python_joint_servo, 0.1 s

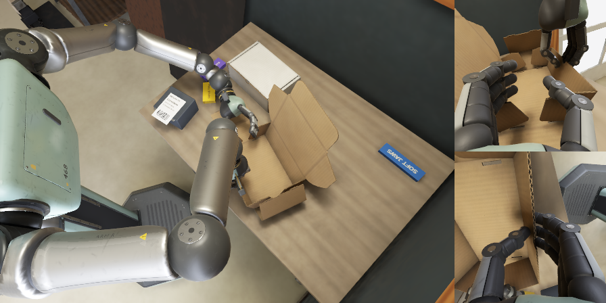R joints 97 17 -116 97 -65 3 -18, 501 -67 69, 0 0 -100, -99 -14 0, 3, tips 0 -9 145, 23 10 147, 0 12 146, -23 12 146. L joints 43 43 -69 77 -23 48 113, 568 55 104, 11 -99 -7, -96 -9 -26, 40, tips 0 30 145, 23 -28 147, 0 -29 147, -23 -27 147. Torso joints 777. Base. Camera 496 -374 967, 0 41 -91, 96 -25 -11
right.servo_j([1.686, 0.291, -2.032, 1.692, -1.137, 0.057, -0.321])
right.gripper.move(0.003)
right.move_thumb(0.000, -0.009, 0.145)
right.move_index(0.023, 0.010, 0.147)
right.move_middle(0.000, 0.012, 0.146)
right.move_ring(-0.023, 0.012, 0.146)
left.servo_j([0.756, 0.743, -1.208, 1.337, -0.401, 0.834, 1.975])
left.gripper.move(0.040)
left.move_thumb(0.000, 0.030, 0.145)
left.move_index(0.023, -0.028, 0.147)
left.move_middle(0.000, -0.029, 0.147)
left.move_ring(-0.023, -0.027, 0.147)
torso.move(0.777)
base.move(0.000, 0.000, 0.000)

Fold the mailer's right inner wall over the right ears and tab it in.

right.servo_j([1.689, 0.285, -2.031, 1.671, -1.140, 0.069, -0.335])
right.gripper.move(0.000)
right.move_thumb(0.000, 0.002, 0.140)
right.move_index(0.023, 0.004, 0.144)
right.move_middle(0.000, 0.006, 0.145)
right.move_ring(-0.023, 0.007, 0.145)
left.servo_j([0.725, 0.736, -1.210, 1.327, -0.378, 0.827, 1.951])
left.gripper.move(0.057)
left.move_thumb(0.000, 0.046, 0.146)
left.move_ring(-0.023, -0.027, 0.146)
torso.move(0.776)
